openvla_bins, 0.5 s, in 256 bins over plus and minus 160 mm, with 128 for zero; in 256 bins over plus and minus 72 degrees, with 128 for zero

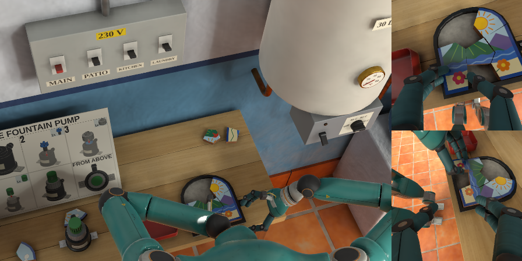R 169 270 1921, -71 45 55, -13 -84 52, 71, tips 0 -44 145, 12 43 146, -12 44 146. L 20 284 1942, -18 6 98, 98 9 18, 37, tips 0 27 145, 12 -22 146, -12 -32 147. Base. Camera 1811, 7 -54 -84

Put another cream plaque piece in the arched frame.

128 128 128 128 128 128 143 128 128 128 128 128 128 128 128 128 127 130 132 128 128 128 44 128 128 128 128 128 128 128 128 128 128 128 128
